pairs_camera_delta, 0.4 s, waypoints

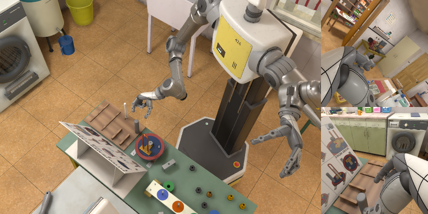R -110 32 1661, -32 87 38, -86 -44 27, 38, tips 12 13 134, 16 88 135, 7 47 80, -11 43 71. L 323 146 930, -81 57 -14, -57 -72 40, 104, tips 9 10 133, 25 -112 135, 6 -113 135, -11 -113 131. Base. Camera 2363, 3 -55 -83

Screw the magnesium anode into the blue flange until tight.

R: position x=-2 y=+2 z=+3 rotation rx=+0.0 ry=+0.0 rz=+0.2 grip=+1 thumb thumb_x=+0 thumb_y=+1 thumb_z=+1 index index_x=+0 index_y=+0 index_z=+0 middle middle_x=+0 middle_y=+0 middle_z=+0 | L: position x=+0 y=+1 z=+0 | base forward=+0 left=+0 turn_left=+0.0
